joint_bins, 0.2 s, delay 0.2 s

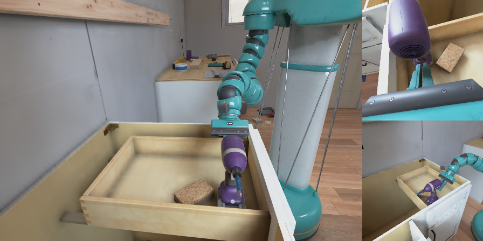R joints 2 14 -27 19 -24 -28 -28, 739 188 113, 50 49 -72, 70 -72 0, 5. Torso joints 591. Camera 1144 521 470, -53 -75 -40, -80 60 -5

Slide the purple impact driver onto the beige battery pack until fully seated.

131 130 130 123 131 131 135 0 128
